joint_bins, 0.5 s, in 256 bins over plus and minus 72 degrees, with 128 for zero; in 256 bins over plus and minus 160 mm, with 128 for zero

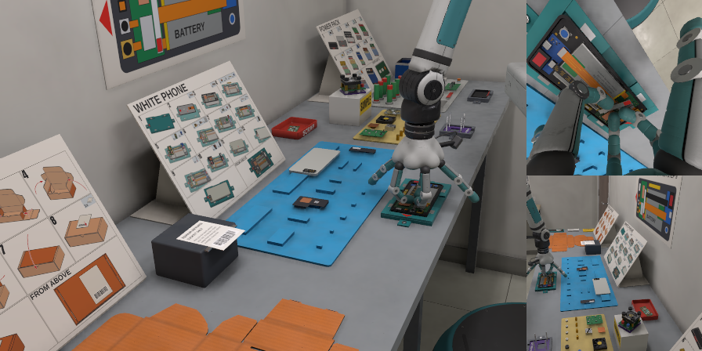R joints -32 31 128 3 20 -38, 398 217 21, 0 2 -100, 38 92 2, 14, tips 0 -15 133, 113 -36 129, 9 12 132, -9 12 132, -112 -36 129. Torso joints 705. Base. Camera 519 1361 576, 16 -90 -39, -99 -15 -6

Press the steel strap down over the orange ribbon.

128 128 128 128 128 128 22 128 128 128 128 128 128 128 128 128 128 128 128 128 128 128 128 128 128 128
